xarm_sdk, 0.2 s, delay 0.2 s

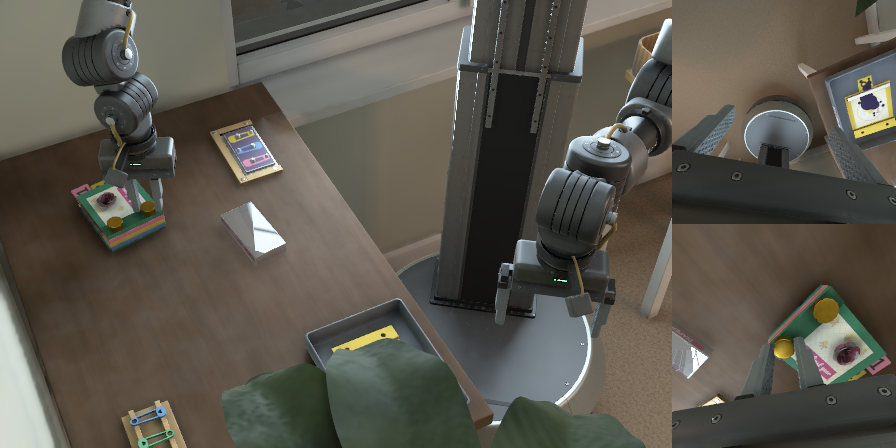R 284 -568 60, 0 0 -100, 23 -97 0, 24. L 508 65 179, 0 0 -100, 0 -100 0, 110. Base. Camera 1330 -49 1181, -68 -13 -72, -19 98 -1
right.set_servo_cartesian([284.2, -567.9, 60.4, -180.0, -0.1, 13.3])
right.set_gripper_position(189)
left.set_servo_cartesian([508.1, 65.1, 179.2, 179.9, 0.0, 0.0])
left.set_gripper_position(850)
base.move(0.0, 0.0, 0.0)

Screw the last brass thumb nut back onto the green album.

right.set_servo_cartesian([283.4, -567.8, 53.7, -180.0, -0.1, -31.3])
right.set_gripper_position(119)
left.set_servo_cartesian([508.5, 64.5, 179.1, 180.0, 0.0, 0.0])
